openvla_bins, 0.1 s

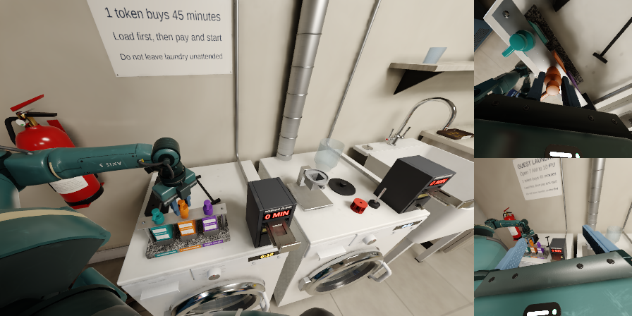R 312 43 42, -48 -44 76, 87 -33 36, 110. L -176 157 509, -2 82 58, 60 -45 66, 32. Base. Head 25 34. Camera 595, 0 -83 -56

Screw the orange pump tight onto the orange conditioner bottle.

128 128 128 128 128 128 255 128 129 128 128 128 128 44 128 128 128 128 128
